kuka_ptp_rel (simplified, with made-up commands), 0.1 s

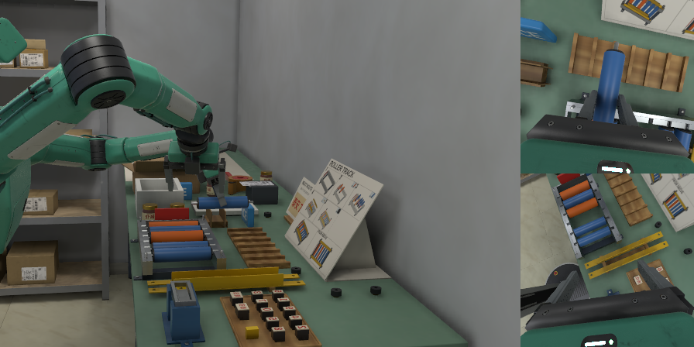R joints -50 146 57 110 -50 43 -21, 549 -46 282, 12 51 -85, 97 -23 0, 110. L joints 66 56 -57 95 -114 86 34, 678 390 143, 35 1 -94, 2 -100 0, 37. Torso joints 609. Base. Camera 380 -1532 600, 21 96 -19, 98 -21 3

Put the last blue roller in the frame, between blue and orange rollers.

L: PTP_REL {A1 -0.62, A2 0.42, A3 -0.04, A4 4.00, A5 -0.31, A6 0.94, A7 3.38}
L: GRIP(27.0)
